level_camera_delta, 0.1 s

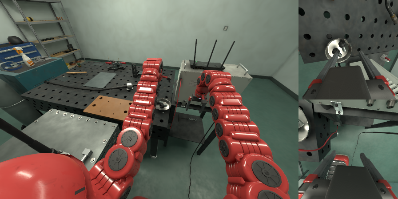R 315 524 486, 0 100 0, 97 0 -25, 80. L 70 461 637, 13 94 31, 11 -33 94, 70. Camera 630, 0 65 76, 100 0 0

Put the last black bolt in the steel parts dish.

done
